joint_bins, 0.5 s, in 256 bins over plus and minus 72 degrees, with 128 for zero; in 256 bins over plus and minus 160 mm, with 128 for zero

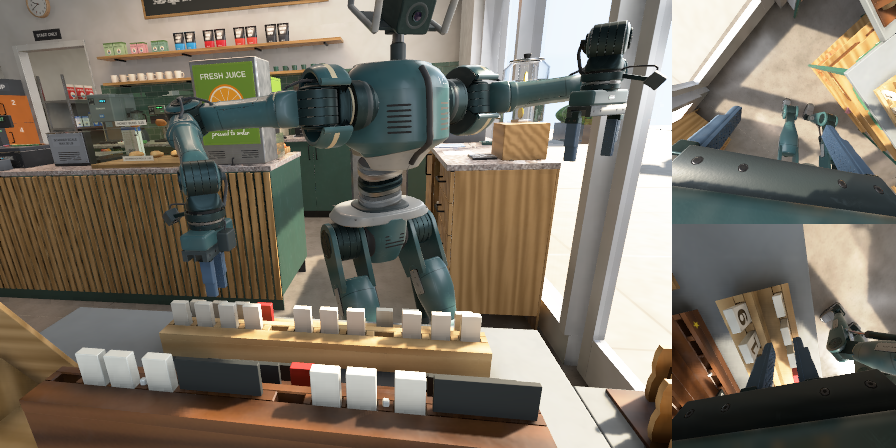R joints 91 125 -113 124 -104 72 -55, 171 -508 103, 0 -1 -100, -83 56 0, 26. L joints 97 60 -79 121 -78 103 -118, 373 238 306, 0 0 -100, 0 -100 0, 110. Torso joints 405. Base. Camera 839 -545 414, -87 38 -30, 42 91 -5

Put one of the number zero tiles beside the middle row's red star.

127 127 122 126 125 122 128 60 128 128 128 128 128 128 128 255 128 128 128 128
